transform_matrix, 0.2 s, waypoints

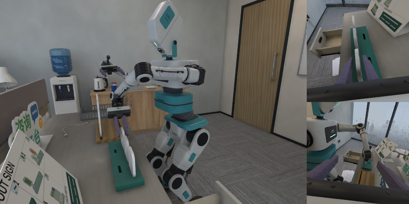R 350 -323 1104, -1 97 -24, 100 0 -4, 128. L 467 149 824, 14 76 -64, 98 -18 1, 31. Base. Camera 729 978 1208, -46 -85 -24, -88 48 -2
right matrix: 0.038 0.999 -0.006 0.350 0.243 -0.003 0.970 -0.323 0.969 -0.039 -0.243 1.104; gripper: 0.128
left matrix: 0.110 0.984 0.141 0.467 0.626 -0.179 0.759 0.149 0.772 0.005 -0.636 0.824; gripper: 0.031
base: 0.000 0.000 0.000

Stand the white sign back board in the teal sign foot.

right matrix: 0.038 0.999 -0.006 0.364 0.244 -0.003 0.970 -0.315 0.969 -0.039 -0.244 1.098; gripper: 0.088
left matrix: 0.113 0.983 0.146 0.466 0.625 -0.185 0.758 0.150 0.772 0.006 -0.636 0.842; gripper: 0.054
